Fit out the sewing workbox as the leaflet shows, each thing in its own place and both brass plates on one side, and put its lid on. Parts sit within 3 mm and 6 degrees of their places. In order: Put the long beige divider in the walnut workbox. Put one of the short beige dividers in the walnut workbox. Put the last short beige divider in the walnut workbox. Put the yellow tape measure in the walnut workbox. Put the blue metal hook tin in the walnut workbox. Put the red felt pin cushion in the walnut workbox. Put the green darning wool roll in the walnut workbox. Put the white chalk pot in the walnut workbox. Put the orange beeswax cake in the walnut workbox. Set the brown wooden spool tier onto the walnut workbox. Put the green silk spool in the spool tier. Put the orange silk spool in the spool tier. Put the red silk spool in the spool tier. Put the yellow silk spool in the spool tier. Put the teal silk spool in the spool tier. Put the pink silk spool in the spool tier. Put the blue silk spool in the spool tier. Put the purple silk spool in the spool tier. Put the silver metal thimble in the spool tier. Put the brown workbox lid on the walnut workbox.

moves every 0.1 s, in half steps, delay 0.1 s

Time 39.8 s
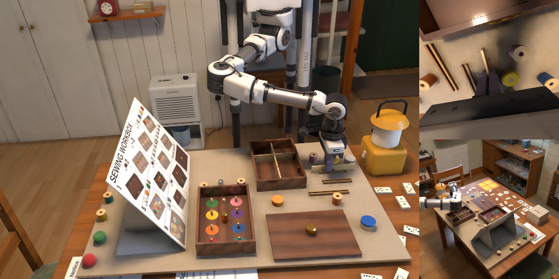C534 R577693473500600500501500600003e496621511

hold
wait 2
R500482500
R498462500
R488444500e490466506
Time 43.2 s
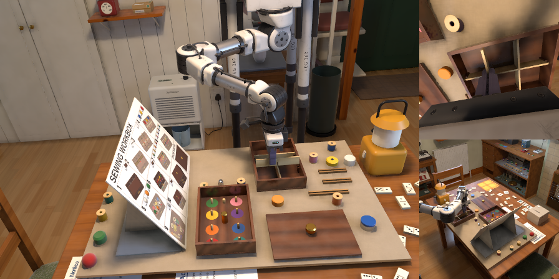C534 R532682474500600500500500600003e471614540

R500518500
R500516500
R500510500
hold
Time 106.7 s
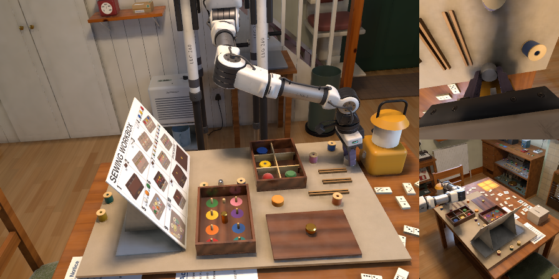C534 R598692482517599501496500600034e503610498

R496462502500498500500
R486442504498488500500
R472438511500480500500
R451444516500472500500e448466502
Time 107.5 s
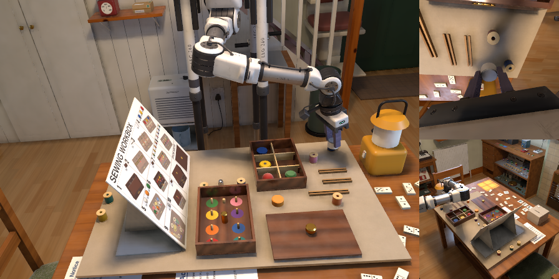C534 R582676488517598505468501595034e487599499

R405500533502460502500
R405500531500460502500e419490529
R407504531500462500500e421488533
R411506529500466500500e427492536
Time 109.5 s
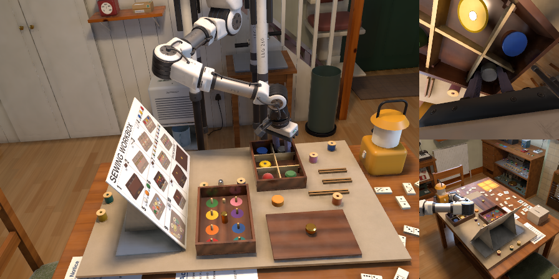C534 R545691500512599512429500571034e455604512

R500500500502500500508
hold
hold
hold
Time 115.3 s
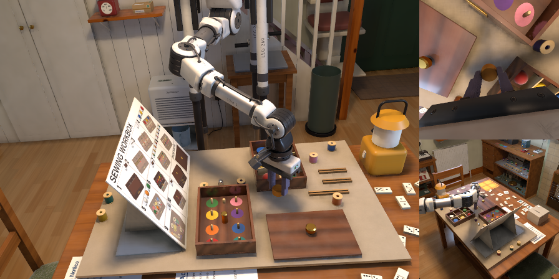C534 R532683444500600499431501572034e469599504

R526470575502506500500
R531484589502508500500e480478509
R533496599502508500500e482480509
R533504601500508500500e490486506
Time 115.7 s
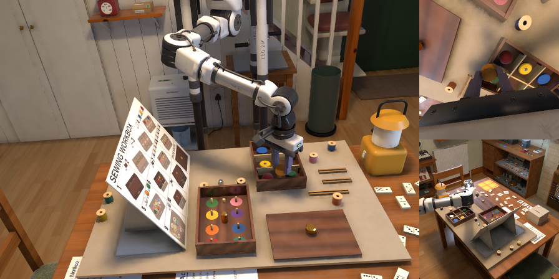C534 R537675459500600500434500575034e464593506

R533514597500508500500e494500502
R527520583502506500500e500502500
R520524559e502510498
R513522534
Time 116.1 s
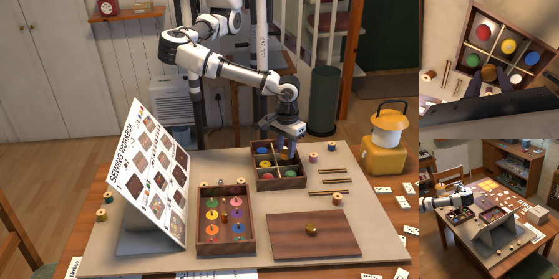C534 R543678478500600500439500579034e463591507

R506512514
R502506504
hold
R500500500
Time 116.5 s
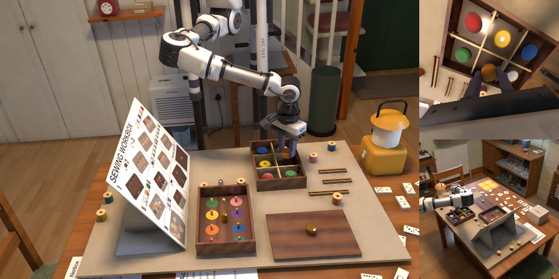C534 R545681483500600500439500579034e463593507

R500502500
R500514500
R500530500
R500542500
R500546498498502500500
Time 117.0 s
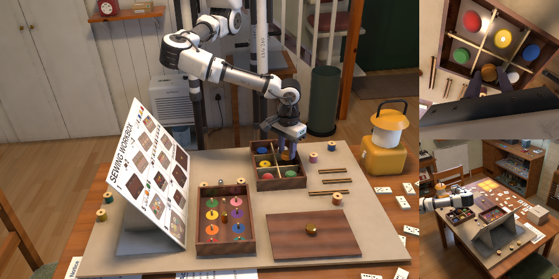C534 R545684483500600501439499579034e464595507

R500538500e506518498
R500524500e504508498
R500512500e502502500
hold
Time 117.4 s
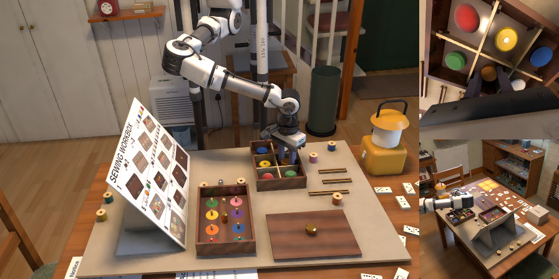C534 R545691483500600500439500579034e465599506

hold
hold
R500500500500500500514
R500500500500500500508
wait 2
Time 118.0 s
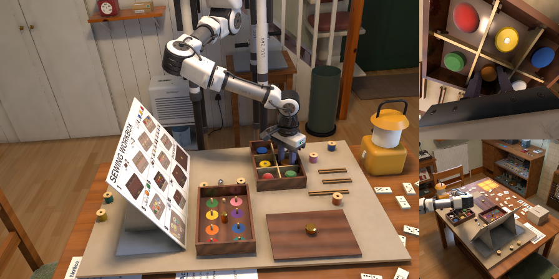C534 R545692483500600500439500579034e465599506

hold
hold
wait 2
R500482500
R500462498500500500495
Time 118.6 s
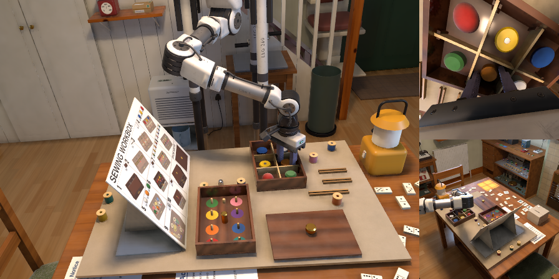C534 R545692483500600500439500580042e465599506

R496444496
R488440490
R471448469e478466513
R454462448e473474515
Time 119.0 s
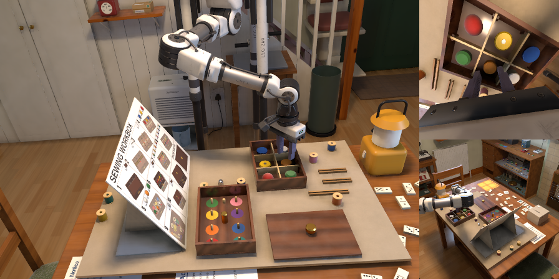C534 R544680481500600500439500579037e463594507

R436478430e469488517
R429490422e471494517
R423502419500500500503
R423500417
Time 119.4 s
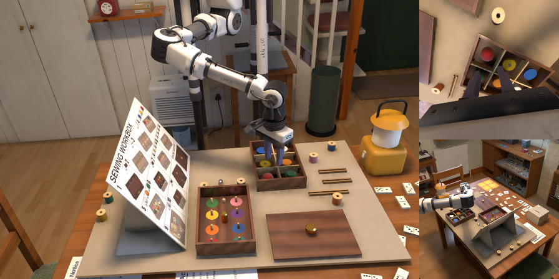C534 R530676467500600500439500579037e457591510

R425500417
R425500417500500500496e496508502
R423500415e502506498
R423500417e508510492
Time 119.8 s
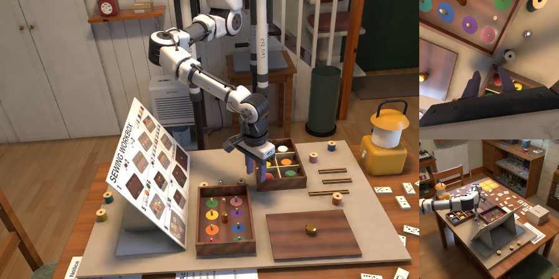C534 R514676449500600500439500579040e454593512

R425504417500500502505e514518490
R427502418e521516485
R432508426
R440512436498500500500
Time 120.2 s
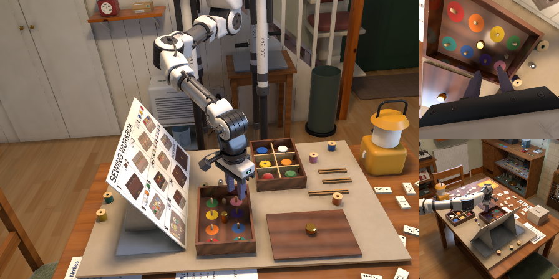C534 R498677432500600501439499579035e457596510

R459516455
R475516471
R490510486
hold
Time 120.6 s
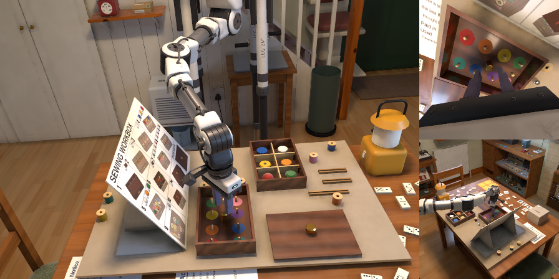C534 R490680424500600501439500579035e462601507

hold
hold
R500514502
R502528504
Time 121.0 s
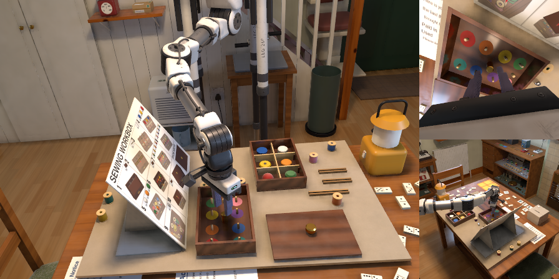C534 R490680424500600500439500579035e463602507

R502542504
R502546502e508520498
R500540502
R500526500
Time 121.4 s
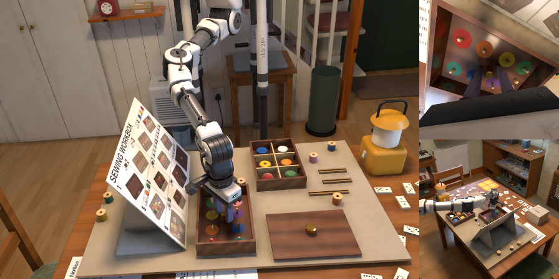C534 R491689424500600500439500579035e464606507

R500514500
hold
hold
R500500500500500500465
hold
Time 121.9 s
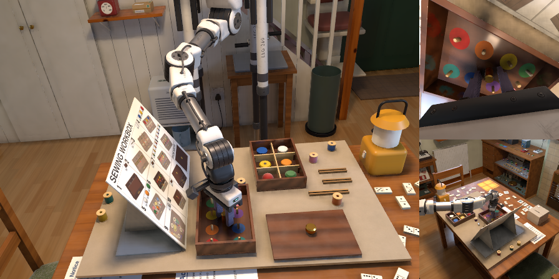C534 R491691424500600500439500579035e464607507

hold
hold
hold
hold
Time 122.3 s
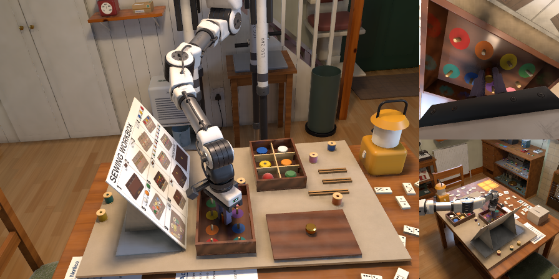C534 R491691424500600500439500579017e465607507

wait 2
R500482500
R500464502
R506440506
R513426516e476452509
R523430529e472448513
